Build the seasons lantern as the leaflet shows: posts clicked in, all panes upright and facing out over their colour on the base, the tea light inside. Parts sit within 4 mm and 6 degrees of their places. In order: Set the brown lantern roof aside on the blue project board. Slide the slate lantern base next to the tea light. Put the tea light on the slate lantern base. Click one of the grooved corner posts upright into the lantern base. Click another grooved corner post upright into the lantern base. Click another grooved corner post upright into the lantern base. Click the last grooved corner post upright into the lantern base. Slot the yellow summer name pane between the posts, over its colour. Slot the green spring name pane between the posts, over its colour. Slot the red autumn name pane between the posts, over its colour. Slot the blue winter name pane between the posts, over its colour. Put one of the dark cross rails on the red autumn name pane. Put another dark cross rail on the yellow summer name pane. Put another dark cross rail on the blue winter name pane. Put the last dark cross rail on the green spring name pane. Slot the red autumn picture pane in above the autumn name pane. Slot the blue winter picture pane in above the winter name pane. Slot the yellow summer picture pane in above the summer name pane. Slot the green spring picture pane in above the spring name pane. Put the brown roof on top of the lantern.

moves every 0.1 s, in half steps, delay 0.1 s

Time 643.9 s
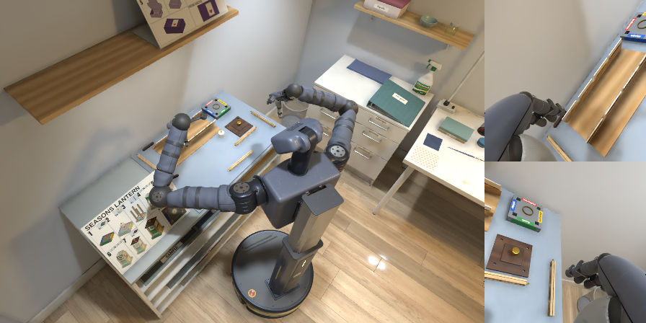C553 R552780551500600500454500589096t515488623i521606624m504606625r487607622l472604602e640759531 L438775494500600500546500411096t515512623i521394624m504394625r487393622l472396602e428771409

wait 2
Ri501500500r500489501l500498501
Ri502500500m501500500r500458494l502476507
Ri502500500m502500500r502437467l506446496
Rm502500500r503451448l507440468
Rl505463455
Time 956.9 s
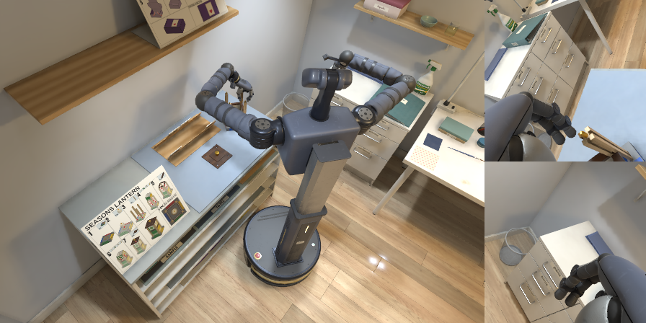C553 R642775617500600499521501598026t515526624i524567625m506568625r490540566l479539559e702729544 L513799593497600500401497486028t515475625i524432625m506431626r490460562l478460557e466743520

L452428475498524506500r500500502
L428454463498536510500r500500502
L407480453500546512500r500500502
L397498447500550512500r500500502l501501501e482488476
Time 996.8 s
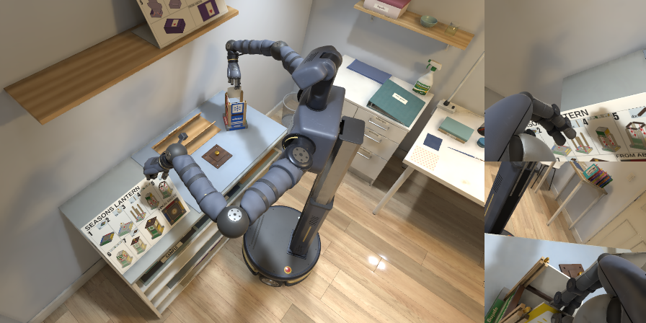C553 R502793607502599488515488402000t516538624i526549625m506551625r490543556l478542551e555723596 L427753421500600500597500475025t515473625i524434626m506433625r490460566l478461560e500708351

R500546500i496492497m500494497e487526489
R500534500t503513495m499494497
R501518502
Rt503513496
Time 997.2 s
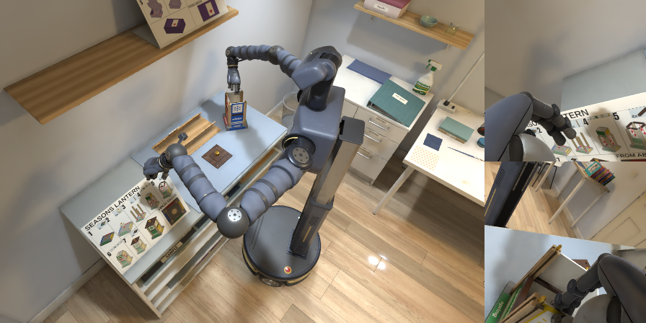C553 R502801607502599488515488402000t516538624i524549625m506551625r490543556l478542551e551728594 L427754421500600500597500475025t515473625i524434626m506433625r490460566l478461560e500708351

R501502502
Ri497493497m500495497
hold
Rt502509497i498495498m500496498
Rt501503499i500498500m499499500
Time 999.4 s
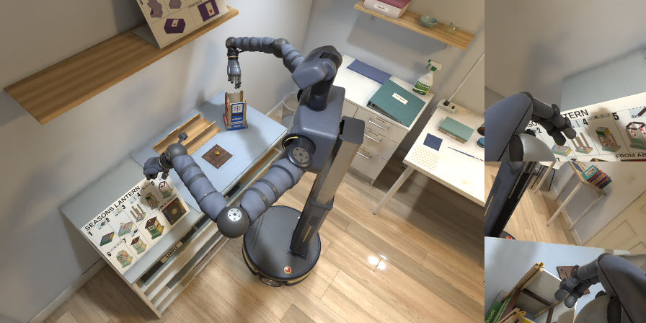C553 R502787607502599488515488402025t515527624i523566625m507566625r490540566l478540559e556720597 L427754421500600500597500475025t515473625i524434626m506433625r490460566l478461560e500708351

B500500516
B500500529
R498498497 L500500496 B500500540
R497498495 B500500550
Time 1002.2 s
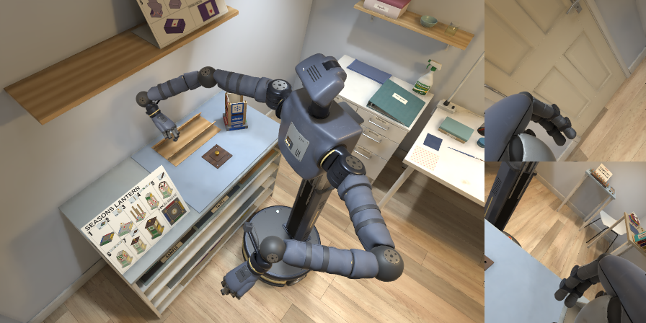C553 R424787503510599493580488442025t515527624i523566625m507566625r490540566l479539560e469720534 L504753319500600500586500551025t515473625i524434626m506433625r490460566l478461560e605708322

E413500
E390500
E385500
E400500
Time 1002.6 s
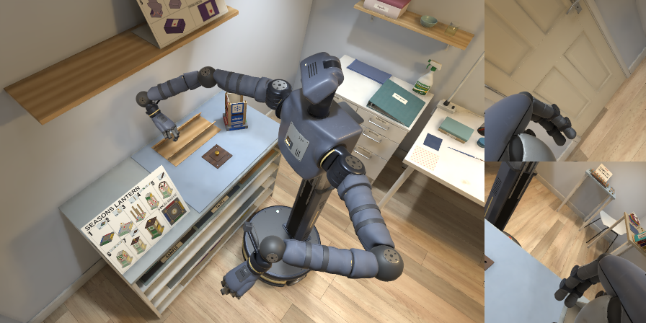C553 R424787503510599493580488442025t515527624i523566625m507566625r490540566l479539560e469720534 L504753319500600500586500551025t515473625i524434626m506433625r490460566l478461560e605708322

E431500
hold
hold
hold
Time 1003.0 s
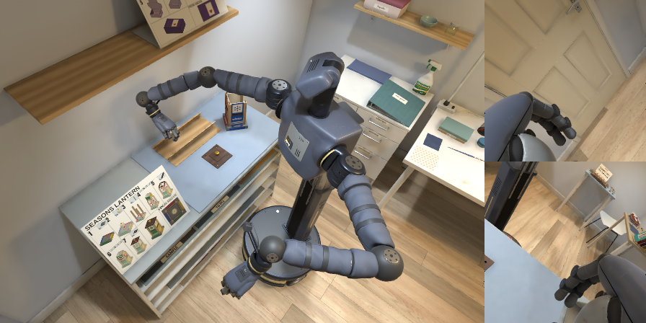C553 R424787503510599493580488442025t515527624i523566625m507566625r490540566l479539560e469720534 L504753319500600500586500551025t515473625i524434626m506433625r490460566l478461560e605708322

hold
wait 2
R499506512502500504500t500499500i500502500m500502500
R499516527505500506500t500498500
R498532549510502513500
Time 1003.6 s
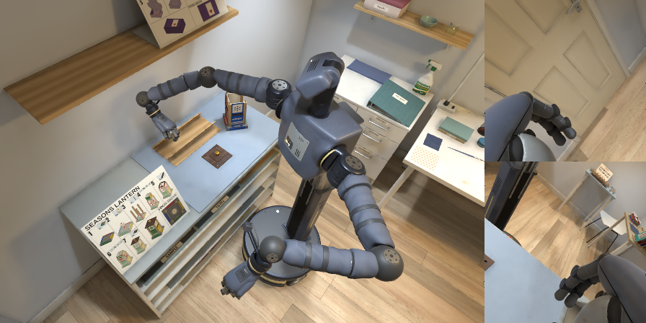C553 R424787503509599493581489442025t515527624i523567625m507566625r490540566l479539560e469720534 L504753319500600500586500551025t515473625i524434626m506433625r490460566l478461560e605708322

R496548570513502518500
R494558586517504523500
R493564593520504524500
R493568593520502526500e525506541
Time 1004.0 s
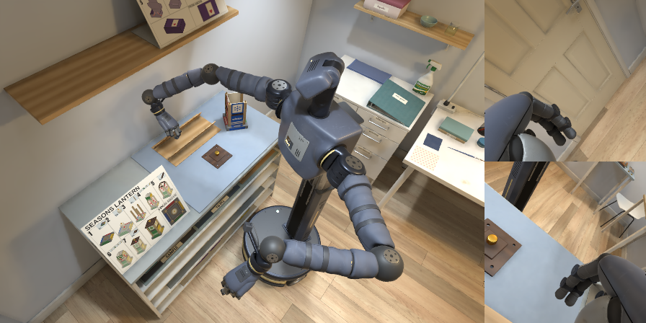C553 R422797517496600503580505440028t515525624i523568625m507568625r490540566l479539560e473721542 L504753319500600500586500551025t515473625i524434626m506433625r490460566l478461560e605708322

R493568593519502527500e520502535
R493568593518504525500
R492568591520504524500
R494564584519502522500
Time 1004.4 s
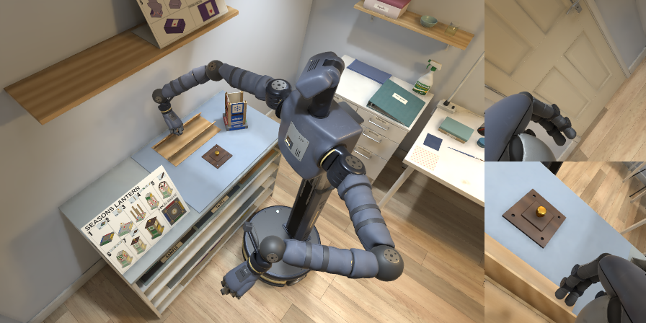C553 R420809535480597515576525440028t515525624i523568625m507568625r490540566l479539560e478722550 L504753319500600500586500551025t515473625i524434626m506433625r490460566l478461560e605707322

R493556573516502521500
R496540554511502515500
R497526532507500510500
R499512512504500505500
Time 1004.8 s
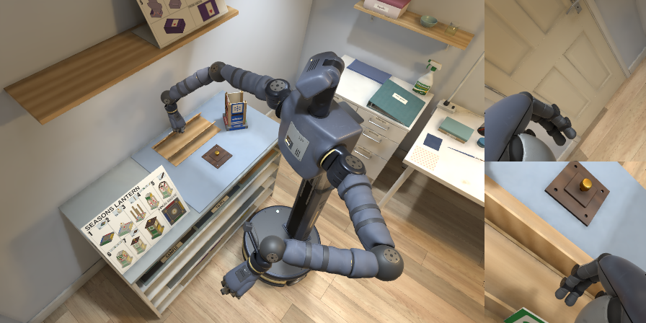C553 R418823554466589528569545443028t515525624i523568625m507568625r490540566l479539560e480726553 L504753319500600500586500551025t515473625i524434626m506433625r490460566l478461560e605707322

hold
hold
hold
R497508503t500505500i500496500m500496500
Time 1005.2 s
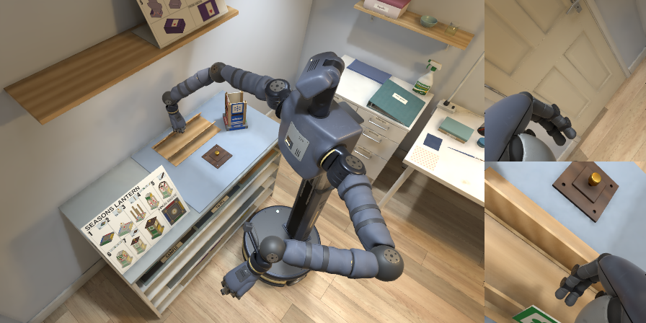C553 R418825556464588530568547444028t515525624i523568625m507568625r490540566l479539560e481727553 L504753319500600500586500551025t515473625i524434626m506433625r490460566l478461560e605707322

R494516507i500495500m500495500
R491526509t500505500i500495500m500495500
R487532510t500504500i500495500m500495500
R486530508t500504500i500495500m500495500
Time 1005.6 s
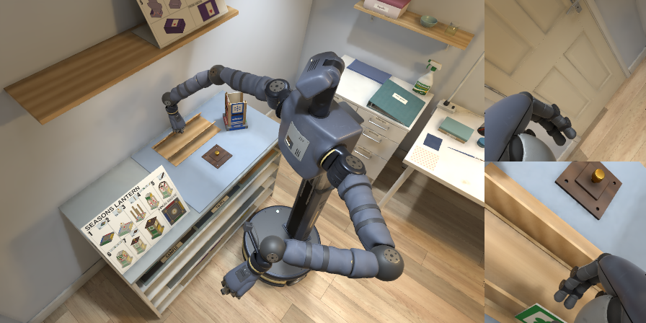C553 R417828557464588530568547444019t515530624i523564625m507564625r490540566l479539560e479730550 L504753319500600500586500551025t515473625i524434626m506433625r490460566l478461560e605707322

R492520506t500504500i500495500m500495500
R497510503t500504500i500494500m500495500
Rt500504500i500494500m500495500
R500498500498500501500t500504500i500494500m500494500
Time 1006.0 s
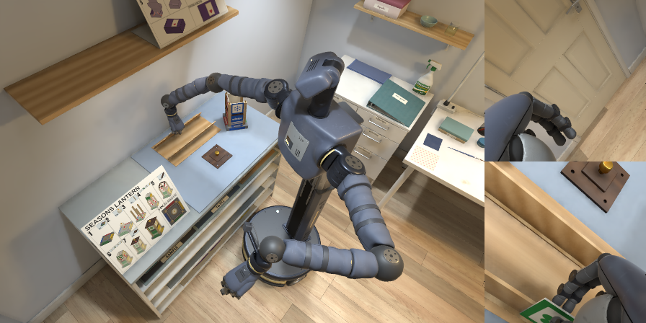C553 R415833558464588530568547444008t515534624i523558626m507557625r490540566l479539560e477736545 L504753319500600500586500551025t515473625i524434626m506433625r490460566l478461560e605707322

Rt500505500i500495500m500495500
Rt500505500
Rt500508497i499495498m499496498l500500499
Rt502523489i497488494m499489493r500501498l500500498
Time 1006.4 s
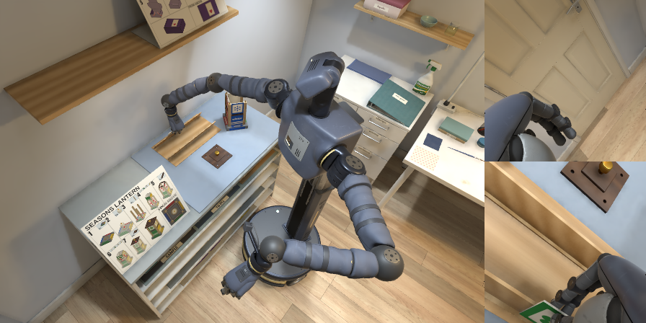C553 R415832558464588529568547444000t515538625i524552626m507553626r490540566l479539560e477736545 L504753319500600500586500551025t515473625i524434626m506433625r490460566l478461560e605707322

Rt505536479i495481490m498482488r500500497l501500497
Rt506539476i494480489m497481487r500500497
R500500500t506538478m497481488r500500497l501501497
Rr500500497
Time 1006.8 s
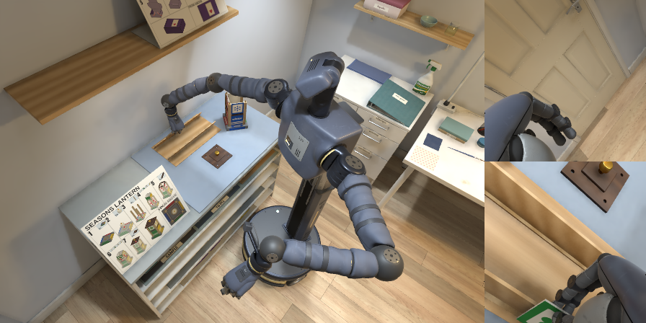C553 R415832558464588529568547444000t515540623i523551625m507551625r490540563l479539557e477736545 L504753319500600500586500551025t515473625i524434626m506433625r490460566l478461560e605707322

Rr500500497l500500498
R502492499r500500497l500500498
R505482498
R507462497r500501498l500501498
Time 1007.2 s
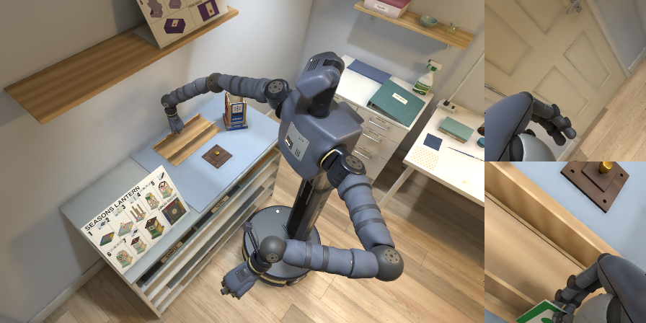C553 R415832558464588529568547444000t515540623i524551625m506551625r491540560l479539554e478736546 L504753319500600500586500551025t515473625i524434626m506433625r490460566l478461560e605707322

R508440494e513444538
R505416496e518434540
R504402498m498480487r499501498l500501499
R502396499
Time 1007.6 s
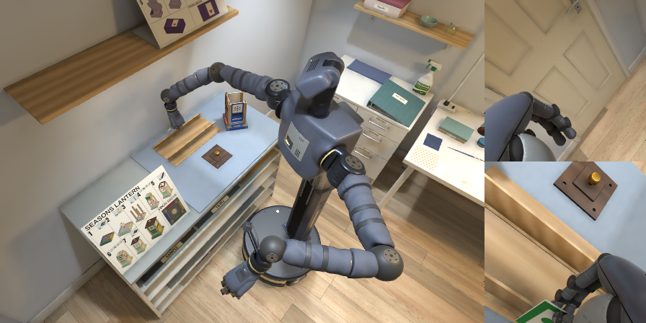C553 R416820557463588529568547444000t515540623i524551625m506551625r491541558l479540552e480725553 L504753319500600500586500551025t515473625i524434626m506433625r490460566l478461560e605708322

R502398499
R500404500i494480489r500502499l500501499
R500414500
R500438500
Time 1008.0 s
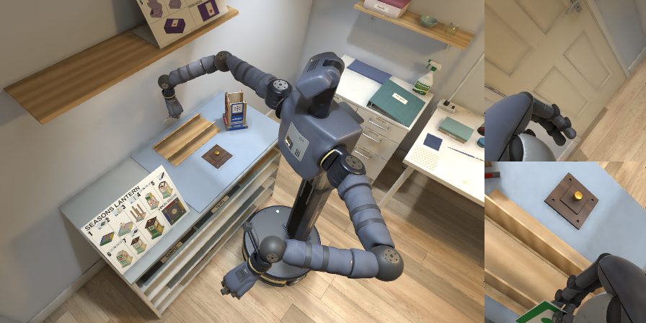C553 R416798557463588529568547444000t515540623i524551625m506551625r490542556l478542551e487716561 L504753319500600500586500551025t515473625i524434626m506433625r490460566l478461560e605708322

R500460500
R498482501
hold
hold
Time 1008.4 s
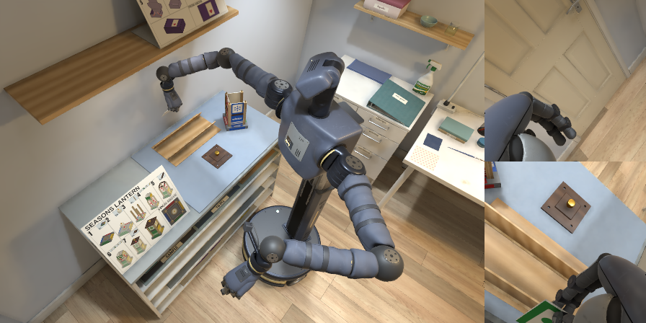C553 R416788557464588529568547444000t515540623i523551625m506551625r490543556l478542551e489715563 L504753319500600500586500551025t515473625i524434626m506433625r490460566l478461560e605708322

hold
R502500499 B500500499
B496500492
B489500478
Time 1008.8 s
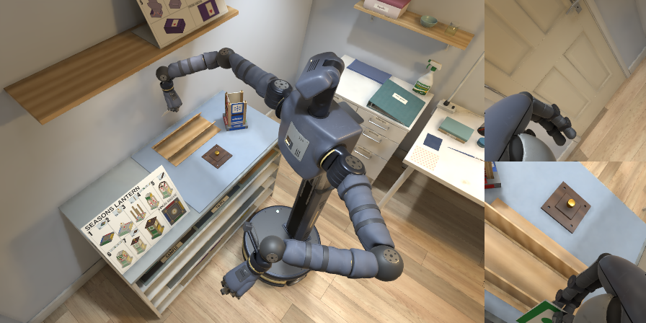C553 R416789558464588530568547444000t515540623i523551625m506551625r490543556l478542551e489715563 L504753319500600500586500551025t515473625i524434626m506433625r490460566l478461560e605708322

L502498504 B482501461
R507498510 L504494509 B475501447
L503494510 B470502438
R506500506 B467502432
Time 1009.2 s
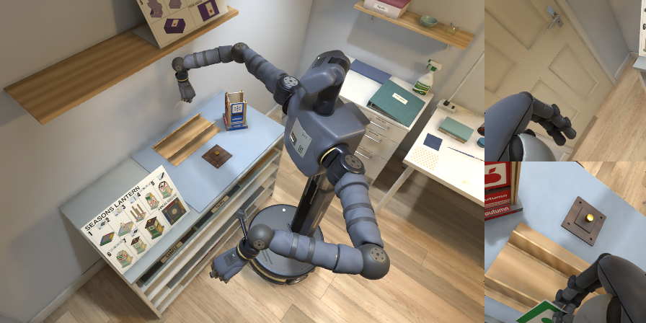C553 R437789581468588534561547436000t515540623i523551625m506551625r490543556l478542551e506715576 L494754334500600500592500540025t515473625i524434626m506433625r490460566l478461560e597708324

R504498502 B466502428
L500502497 B466502430
B469502435
B473502444
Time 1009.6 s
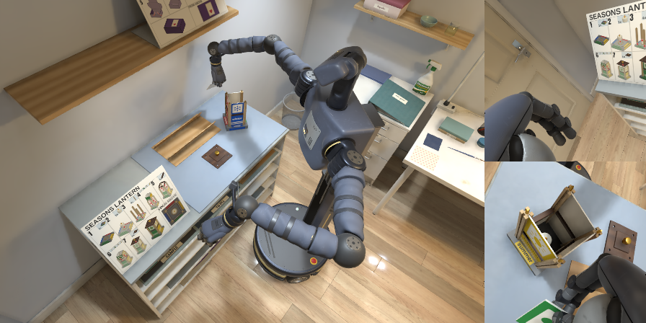C553 R474789613474588539548547426000t515540623i523551625m506551625r490543556l478542551e545715596 L484753359500600500597500522025t515473625i524434626m506433625r490460566l478461560e581707330

R497500497 L500500497 B479501457
B485501472
R492500493 B493500486
R491500492 L496504492 B499500489
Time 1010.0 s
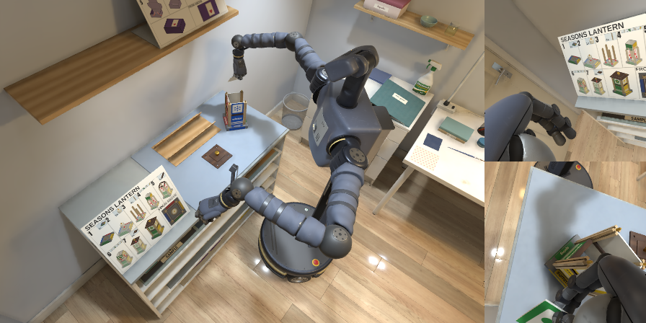C553 R506789631480588542536547419000t515540623i523551625m506551625r490543556l478542551e572715604 L480753379500600500600500508025t515473625i524434626m506433625r490460566l478461560e572708336

R492500494 B501500479
R499500502 L494502501 B500500461
B500500445
R510502510 L504494511 B500500436
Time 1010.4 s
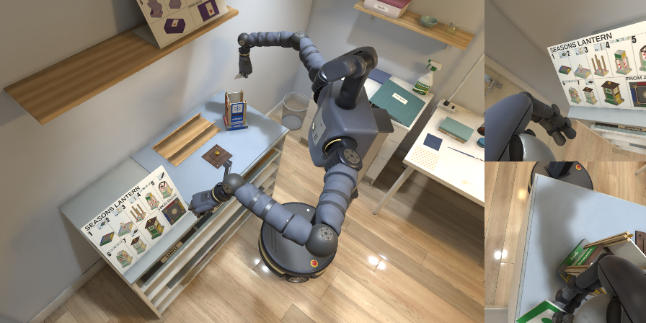C553 R517788638484588544530547417000t515540623i523551625m506551625r490543556l478542551e581715606 L472754388500600500600500501025t515473625i524434626m506433625r490460566l478461560e565708339

B500500433
B500500436
B500500444
B500500457
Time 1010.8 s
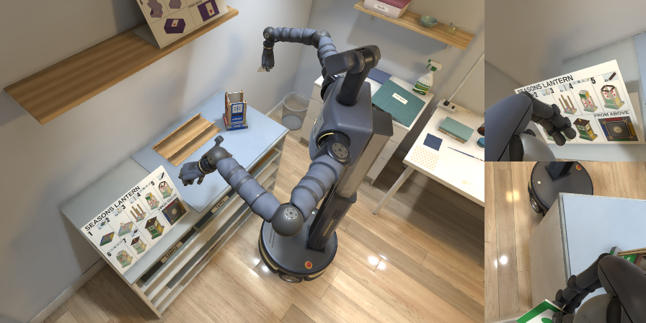C553 R553789655492588546514547413000t515540623i523551625m506551625r490543556l478542551e608715611 L460753419500600500598500481025t515473625i524434626m506433625r490460566l478461560e540708351

R497498497 B500500474
L503500497 B500500490
R496498499 L502500494
R497498497
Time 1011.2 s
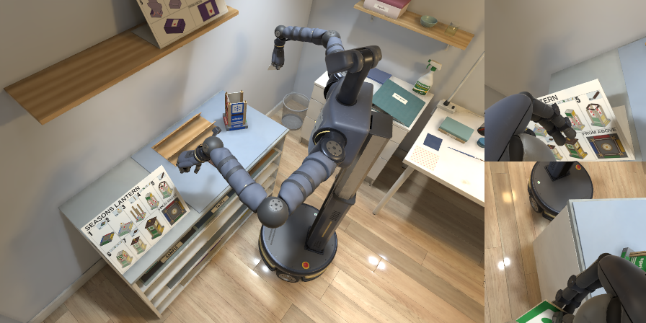C553 R566789659495588546508547412000t515540623i523551625m506551625r490543556l478542551e621715611 L457753430500600500597500475025t515473625i524434626m506433625r490460566l478461560e530708359

hold
hold
hold
R493498491497506501500
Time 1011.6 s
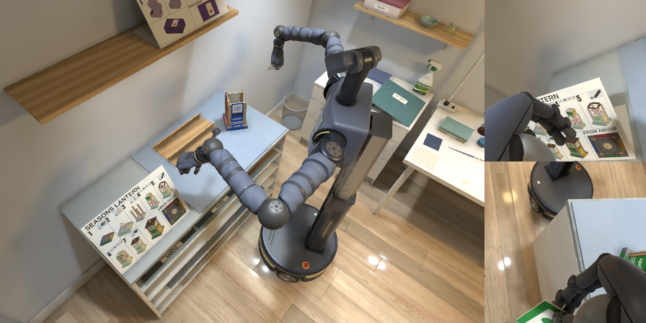C553 R565788658495588547508547412000t515540623i523551625m506551625r490543556l478542551e620715611 L457754428500600500597500475025t515473625i524434626m506433625r490460566l478461560e531708358

R481492478494516500500
R461486455489528502500
R447482437484540503500
R436478425481548506500
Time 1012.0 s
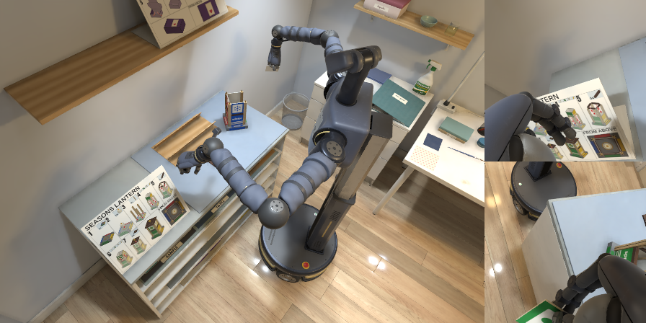C553 R559787652501591541494541409000t515540623i523551625m506551625r490543556l478542551e619714611 L457753429500600500597500475025t515473625i524434626m506433625r490460566l478461560e531708358

R430476418478552507500
R429476416479554511500
R432476414480556514500e509494499
R434476415482558514500e515492499
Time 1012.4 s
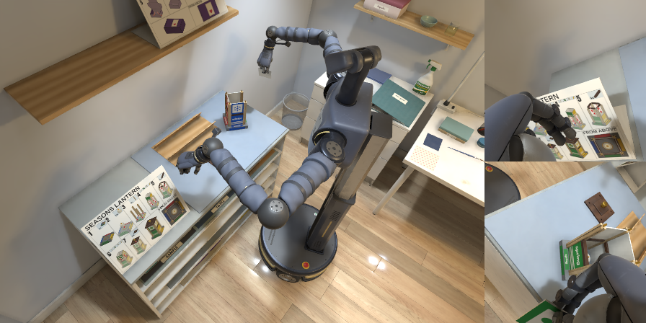C553 R546783636508596528462529412000t515540623i523551625m506551625r490543556l478542551e617714611 L457753429500600500597500475025t515473625i524434626m506433625r490460566l478461560e531708358

R432476414483558517500e517496500
R432478414484556520500e522500500
R434480415486556520500e520498499
R434484415490558522500
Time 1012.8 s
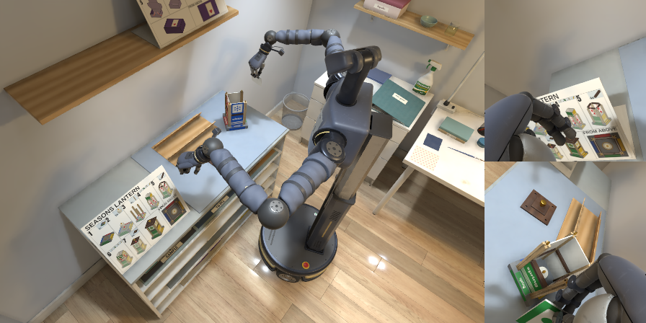C553 R532778617505599512427512433000t515540623i523551625m506551625r490543556l478542551e620713611 L457753429500600500597500475025t515473625i524434626m506433625r490460566l478461560e531708358

R436488416492556522500
R444496423494550521500
R453504437497540518500
R469510458498526512500
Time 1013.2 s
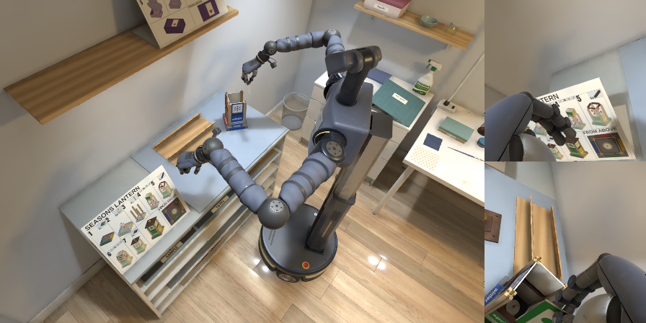C553 R517776598493600506405495470000t515540623i523551625m506551625r490543556l478542551e621712611 L457753429500600500597500475025t515473625i524434626m506433625r490460566l478461560e531708358

R484512479497514507500
R494510493499506504500
hold
hold
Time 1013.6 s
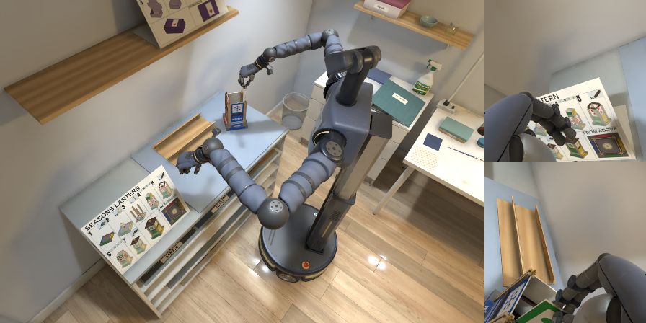C553 R513778593489599506403490479000t515540623i523551625m506551625r490543556l478542551e618712611 L457753429500600500597500475025t515473625i524434626m506433625r490460566l478461560e531708358

hold
hold
R501504498499500502500
R501508498499500504500
